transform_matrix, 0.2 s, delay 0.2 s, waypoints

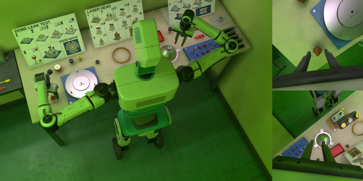R 329 -333 1111, 0 0 -100, 64 77 0, 35. L 248 558 919, 0 0 -100, -40 -92 0, 59. Base. Camera -540 285 2506, 39 -16 -91, -28 -96 5
right matrix: -0.770 0.638 -0.001 0.329 0.638 0.770 -0.003 -0.333 -0.001 -0.003 -1.000 1.111; gripper: 0.035
left matrix: 0.916 -0.402 -0.003 0.248 -0.402 -0.916 -0.001 0.558 -0.002 0.002 -1.000 0.919; gripper: 0.059
base: 0.000 0.000 0.000

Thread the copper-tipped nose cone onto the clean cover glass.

right matrix: -0.775 0.632 -0.002 0.329 0.632 0.775 0.002 -0.332 0.003 0.000 -1.000 1.111
left matrix: 0.912 -0.410 0.002 0.248 -0.410 -0.912 0.004 0.558 0.000 -0.004 -1.000 0.886
base: -0.001 0.000 0.000
